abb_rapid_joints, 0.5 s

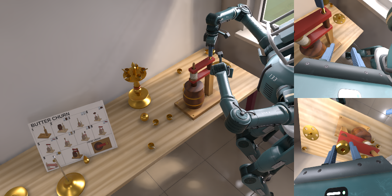R joints 122 53 -93 106 -65 106 -110, 397 -236 1139, 0 0 -100, 23 97 0, 39. L joints 106 29 -88 112 -56 51 -26, 341 -78 1110, -15 -70 -70, -97 23 -2, 52. Torso joints 374. Base. Camera 490 1153 2141, 17 -70 -70, -99 -12 -11
T_ROB_R: MoveAbsJ [122.1,52.8,-92.9,105.9,-64.6,106.0,-110.3], vmax, fine, tool0;
T_ROB_R: g_MoveTo 39.4;
T_ROB_L: MoveAbsJ [106.1,29.2,-87.6,111.8,-55.9,51.3,-25.7], vmax, fine, tool0;
T_ROB_L: g_MoveTo 52.3;
Set_torso [373.7];
Set_base [0.0,0.0,0.0];

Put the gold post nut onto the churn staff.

T_ROB_R: MoveAbsJ [121.4,52.8,-93.0,105.7,-65.2,105.6,-110.6], vmax, fine, tool0;
T_ROB_R: g_MoveTo 0.0;
